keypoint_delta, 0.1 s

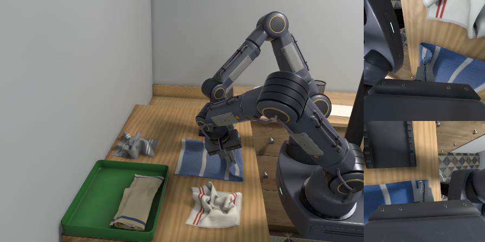R 213 631 1159, 41 88 25, 91 -39 -12, 3. L 185 631 951, 41 87 29, -91 39 13, 3. Base. Camera 706, 1 46 89, 100 -2 0

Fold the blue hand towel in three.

R481512502517493499508495501 L481512502517493498508495499 B500500500
